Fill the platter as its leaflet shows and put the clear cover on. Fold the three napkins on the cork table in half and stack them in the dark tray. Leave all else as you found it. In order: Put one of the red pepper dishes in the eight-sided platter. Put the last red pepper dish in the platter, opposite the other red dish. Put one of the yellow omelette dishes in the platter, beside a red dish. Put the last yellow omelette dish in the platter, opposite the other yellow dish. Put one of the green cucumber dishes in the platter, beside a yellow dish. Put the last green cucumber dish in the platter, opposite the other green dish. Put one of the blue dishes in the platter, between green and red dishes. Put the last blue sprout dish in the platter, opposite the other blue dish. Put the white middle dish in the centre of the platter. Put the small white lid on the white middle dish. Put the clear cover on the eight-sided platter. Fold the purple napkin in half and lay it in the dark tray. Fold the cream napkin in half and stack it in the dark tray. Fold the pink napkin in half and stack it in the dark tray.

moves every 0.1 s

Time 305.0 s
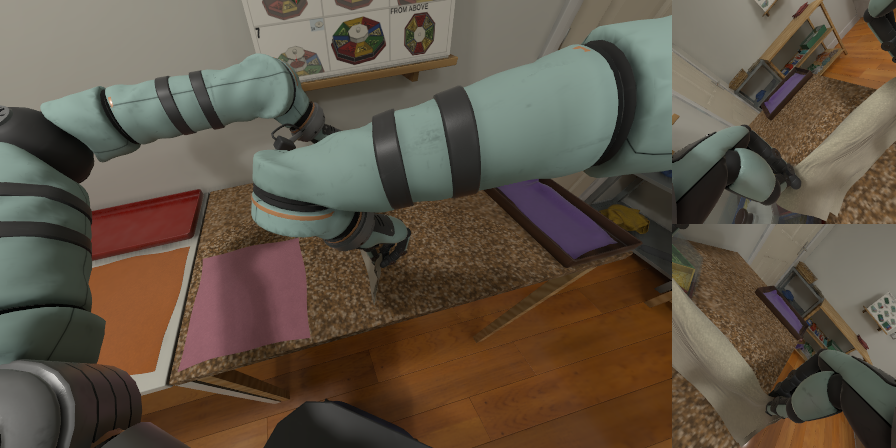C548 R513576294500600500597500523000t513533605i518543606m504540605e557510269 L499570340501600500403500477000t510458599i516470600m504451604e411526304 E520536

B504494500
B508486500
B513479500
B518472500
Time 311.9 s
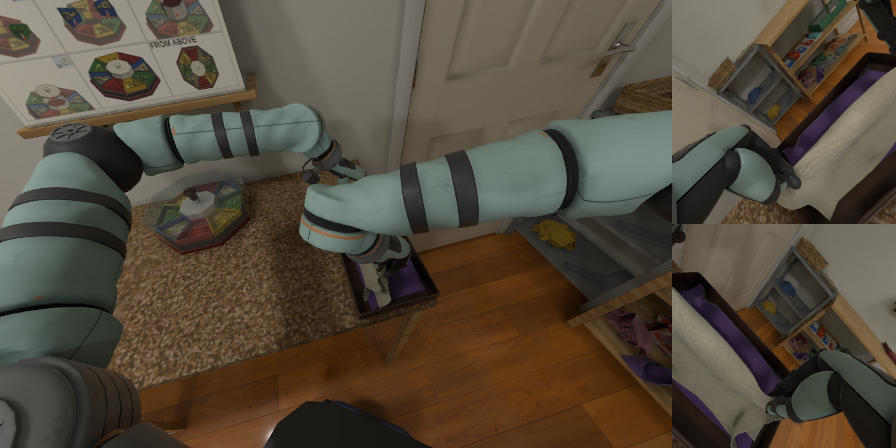C548 R516593298490599498597510524000t513533605i518543606m504540605e564523273 L503591344490599497403490477000t510458599i516470600m504451604e418534309 E520536

R510506501499500505500 L511507500499500505500
R509506500499500505500 L511507501499500505500
R509507500499500504500 L511507501499500505500
R510507501499500504500e516515500 L510507501499500505500
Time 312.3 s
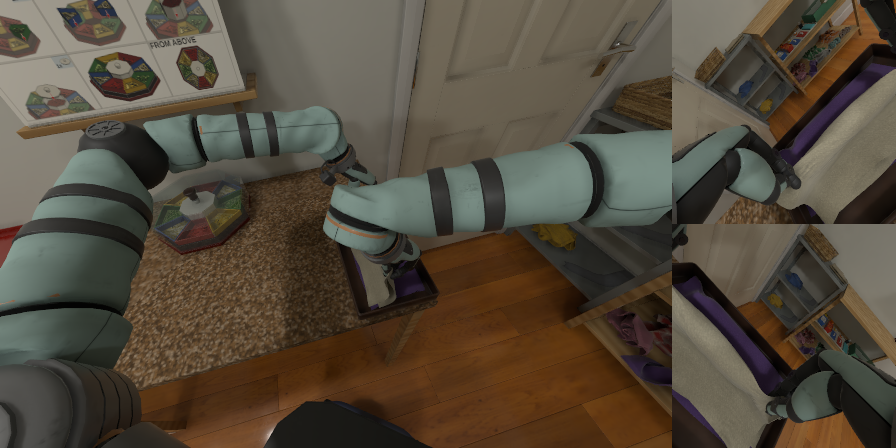C548 R520596299483598496596517524000t513533605i518543606m504540605e570527273 L507595345483598495404482477000t510458599i516470600m504451604e426535312 E520536

R510506501499500505500e518515499 L510507501500500505500
R510507501499500506500 L511508501500500505500
R509507501499500506500 L511507501499500505500
R509507501499500505500 L510507500499500505500e523503504
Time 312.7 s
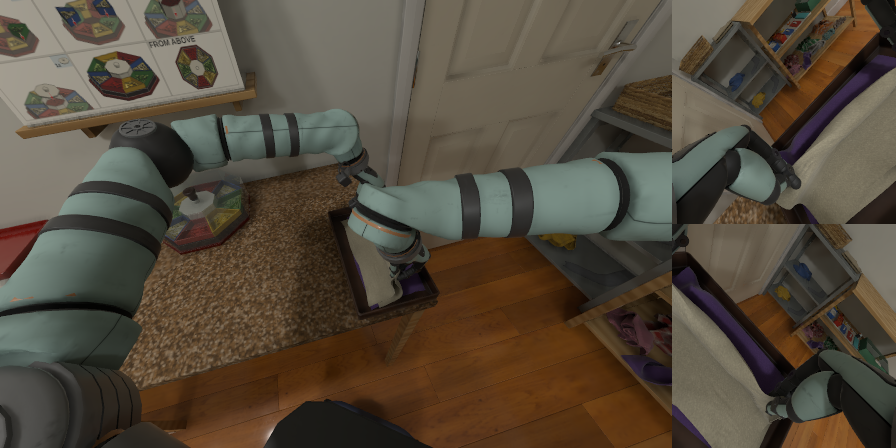C548 R523600300475597494594526523000t513533605i518543606m504541605e578533272 L511599346475597493406474477000t510458599i516470600m504451604e434537314 E520536

R509507501498500505500 L510508500499500505500e523502503
R508507500498500506500 L509508501499500505500
R507506500499500505500 L508507501499500505500
R506504500500500504500 L506504500500500504500
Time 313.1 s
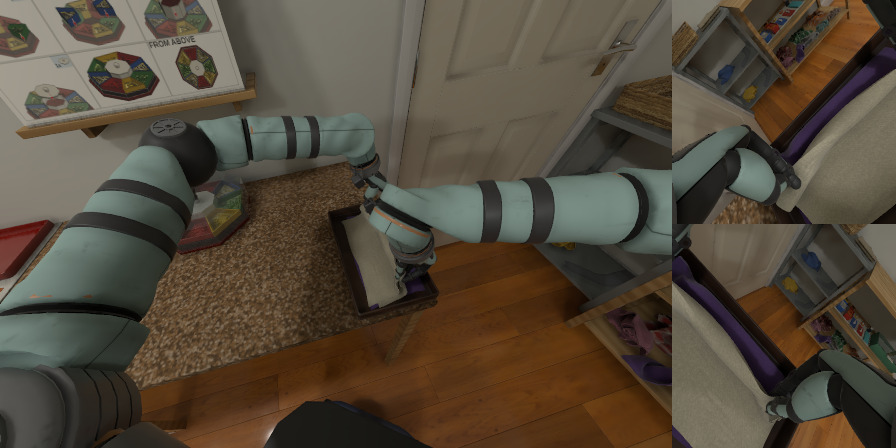C548 R526603300467594492591534523000t513533605i518543606m504541605e584537270 L515602347468594491408467478000t510458599i516470600m504451604e442537315 E520536

R504502500500500503500 L504502500500500503500
R502501499 L502501499
R501500499
hold
hold
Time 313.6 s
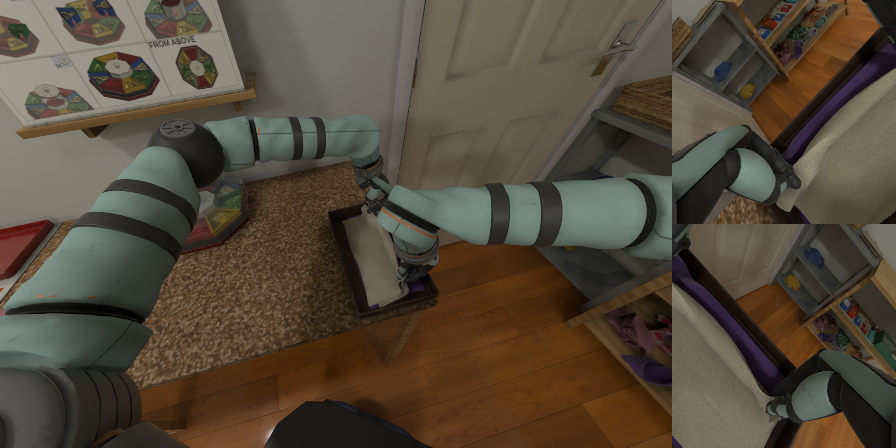C548 R527604301466594492591535523000t513533605i518543606m504541605e587539269 L516603347466594491409465478000t510458599i516470600m504451604e445538315 E520536

hold
R501498499 L501498499
R501498499500500501500 L502498499500500501500
R503498500 L502498499
R505498500499500501500 L503499499500500501500
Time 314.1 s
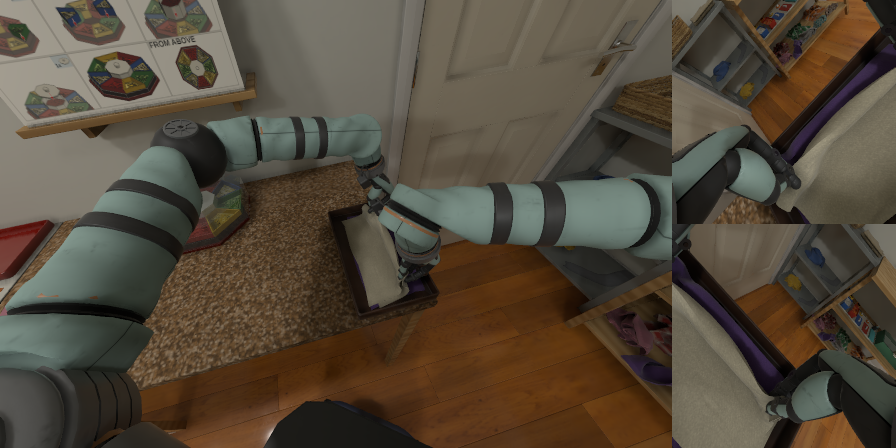C548 R528604301465593492590536523000t513533605i518543606m504541605e587539269 L516603347465593491409464478000t510458599i516470600m504451604e446538315 E520536

R505498500499500502500 L504499499500500502500
R506498500 L504498500500500502500
R506497500500500502500 L504498500500500502500
R506497501 L504498500
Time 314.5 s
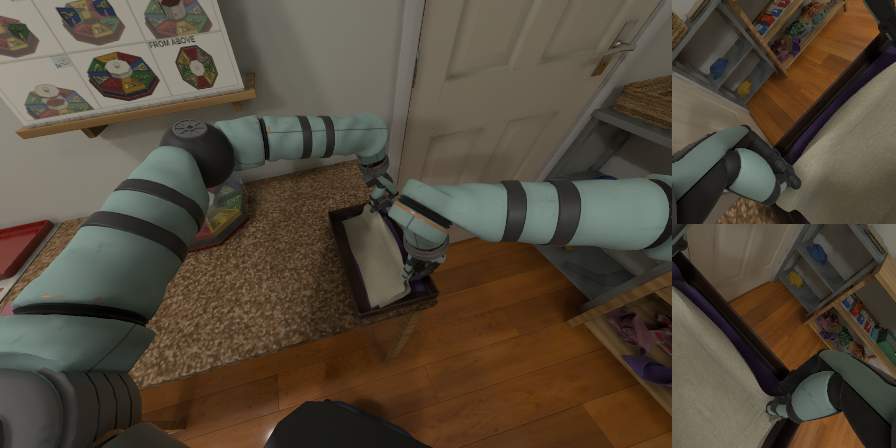C548 R530603301462592491589539522000t513533605i518543606m504541605e590539268 L518603347462592491410461479000t510458599i516470600m504451604e450538315 E520536

R505498500500500501500 L503498499500500501500
R504498500 L503498499500500501500
R502498500500500501500 L502498499500500501500
R501498499
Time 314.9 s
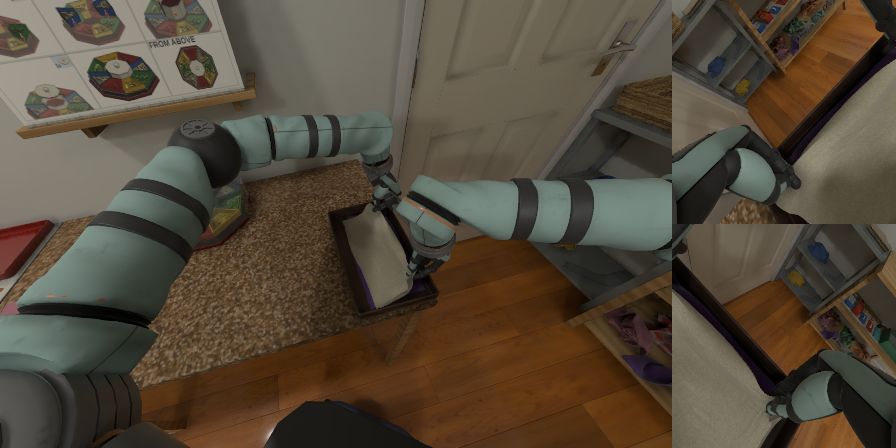C548 R532603302461592491589540522000t513533605i518543606m504541605e592539267 L519603348461592490411460479000t510458599i516470600m504451604e452538315 E520536

L500499499
hold
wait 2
Rt501521491i498486494m499495498 Lt506486492i499508495m500508496
Rt500509495i499496497m499503499 Lt504498499i501496501m500503498
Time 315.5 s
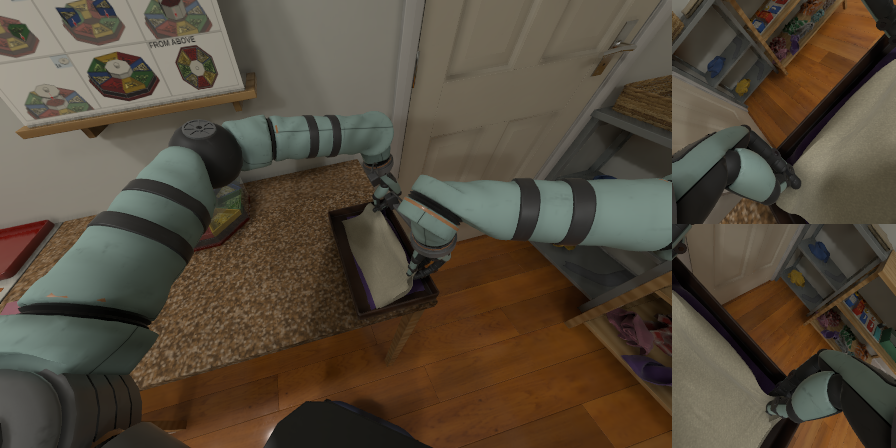C548 R532603302461591490589541522000t513533605i518543606m504541605e592539267 L519603348461592490411460479000t510458599i516470600m504451604e452538315 E520536

Rt499496498i499507499m499511500 Lt503512504i502481505m500497500
Rt499491500i499514501m500514501 Lt503518505i501479505m500495501
Rt500489500i500511499m501513501 Lt504521505i501481504m500495501
Rt500493501i500506500m501506501 Lt503514504i500486503
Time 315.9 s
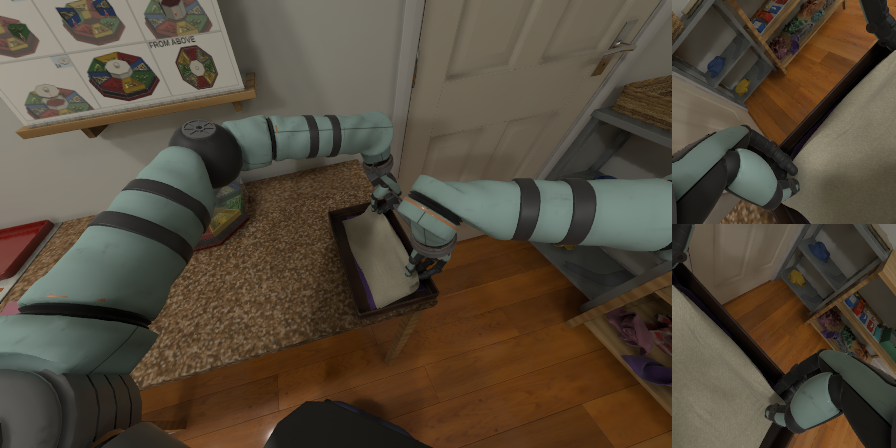C548 R532603302461591490589541522015t512527604i518554606m503553605e592539267 L519603348461592490411460479011t512472604i518451605m503446605e452538315 E520536

Rt500497500 Lt501504501i500495500m500499500
Ri500499500m500499500
Ri500499500 Lt500499500i500499500
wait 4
R501498499 L500497499
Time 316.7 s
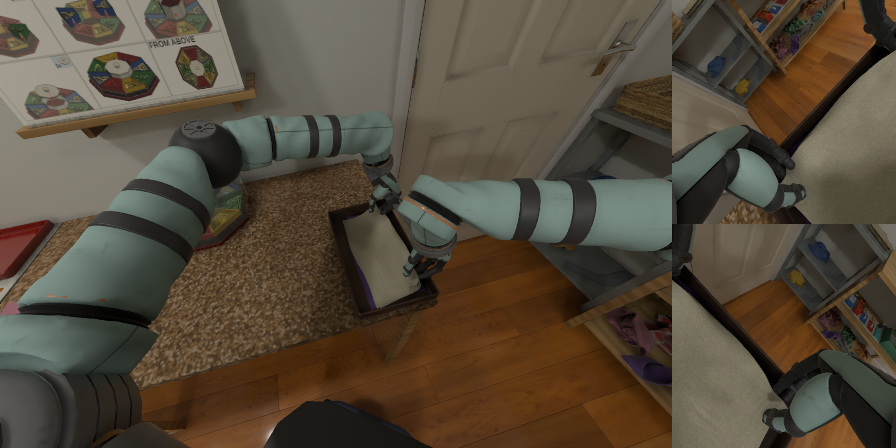C548 R532603302461591490589541522018t513524604i518555605m504555605e592539267 L519603348461592490411460479018t513476605i518445605m503445605e452538315 E520536

R501496499 L500496499
R502494499 L501495499
R503492500 L502493499
R503490500 L503492499
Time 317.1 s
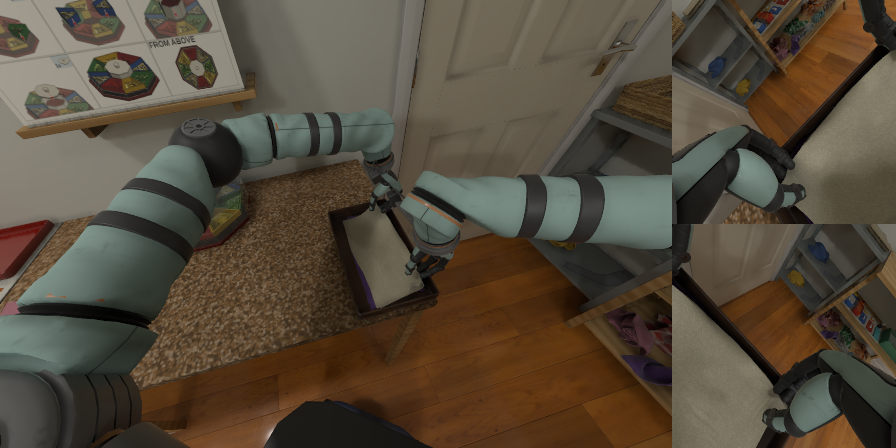C548 R533601302461591490589541522018t513524604i518555605m504555605e593538266 L520602348461592490411460479018t513476605i518445606m503445605e452538315 E520536

R504489500 L503491499
R504489500 L503491499
R504490500 L503491499
R503491500 L502492500
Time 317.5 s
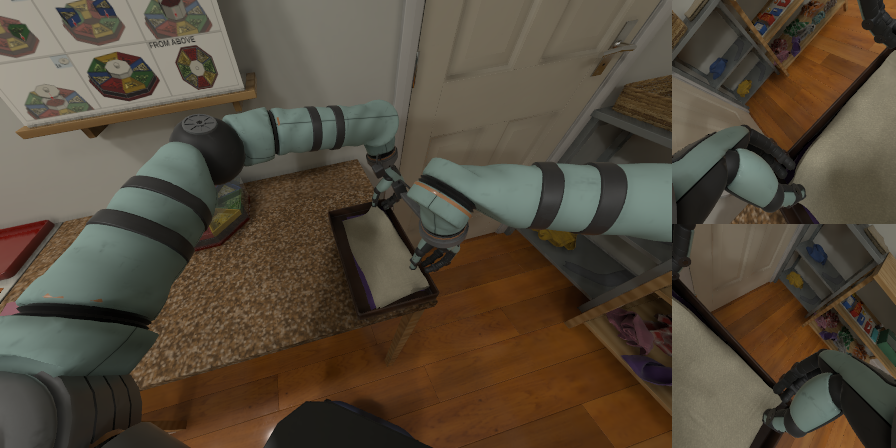C548 R535597303461591491589541522018t513524604i518555605m504555605e594535265 L521599348461592490411460479018t513476605i518445606m503445605e454536314 E520536

R502492500 L502494500
R502494499 L501495499
hold
R500498499
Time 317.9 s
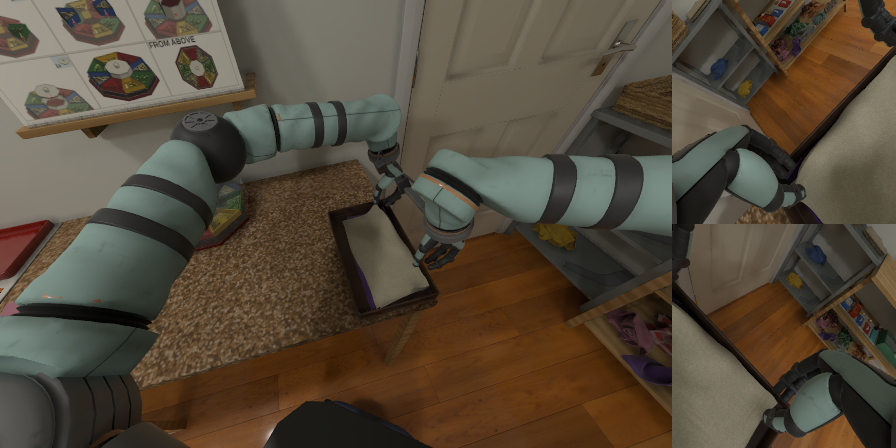C548 R536595303461591491589541522018t513524604i518555605m504555605e595533264 L522597348461592490411460479018t513476605i518445606m503445605e454536314 E520536

hold
L500498499
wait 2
R500498499 L499497498
R499497499500500499500 L499496498500500499500
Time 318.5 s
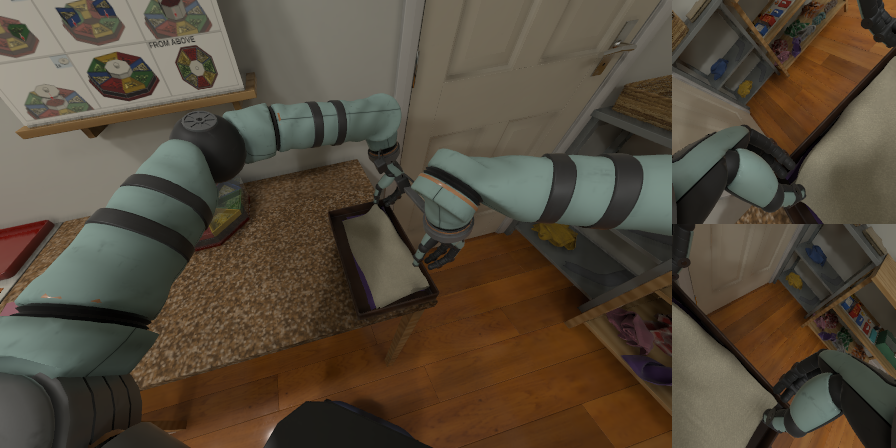C548 R536595303461591490589540522018t513524604i518555605m504555605e595533264 L522597348461592490411460479018t513476605i518445606m503445605e454536314 E520536

R498495498500500498500 L499494498500500497500
R496493498501500496500 L499491497501500497500
R495492498501500496500 L499489497501500496500
R496491498501500496500 L499489497501500495500
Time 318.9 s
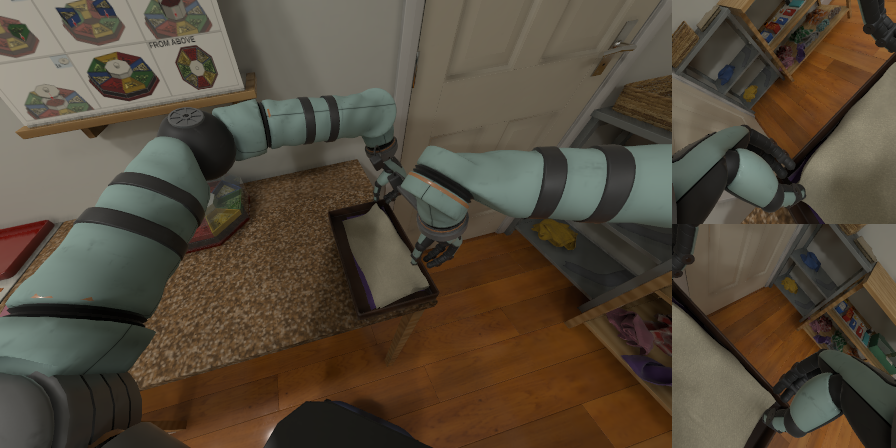C548 R534593302466593491591536522018t513524604i518555605m504555605e592531265 L522593348466594491409465478018t513476605i518445606m503445605e451534314 E520536

R496492498501500496500 L500490497501500496500
R497494498501500497500 L500492498501500497500
R498496499501500498500 L500494498
R499497499 L500496498500500499500
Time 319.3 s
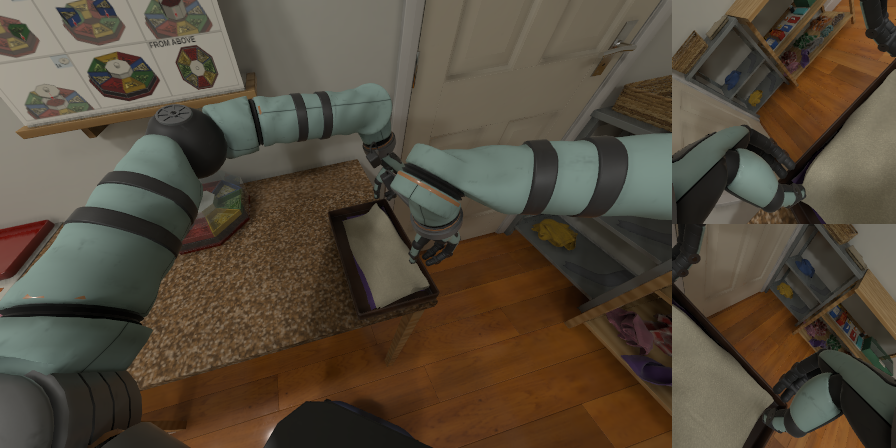C548 R533591302469595493592531523018t513524604i518555605m504555605e589528266 L522591347470595492408469478018t513476605i518445606m503445605e448533314 E520536

R500498499500500499500 L500497499
R500498498
hold
hold
